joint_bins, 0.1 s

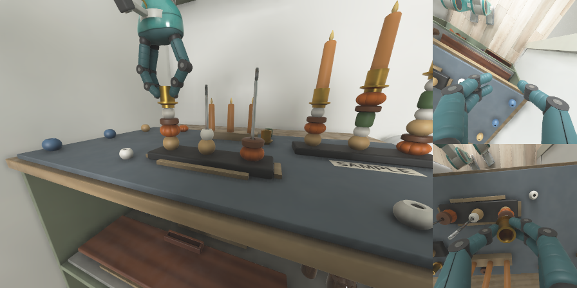R joints 159 25 -121 74 -36 71 174, 506 74 157, 0 0 -100, 43 90 -1, 18, tips 0 -18 144, 12 15 146, -12 21 146. L joints 150 104 -101 119 -66 97 140, 405 341 187, 0 0 -100, -9 100 0, 42, tips 0 30 146, 12 -29 146, -12 -29 147. Torso joints 362. Base. Head -4 16. Camera 185 -6 131, 96 -7 -27, -7 -100 0

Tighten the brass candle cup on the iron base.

127 127 128 125 129 131 127 20 128 118 132 128 137 131 128 138 132 128 128 128 128 128 128 128 87 128 128 128 128 128 128 128 128 128 128 128 128 128 128 128
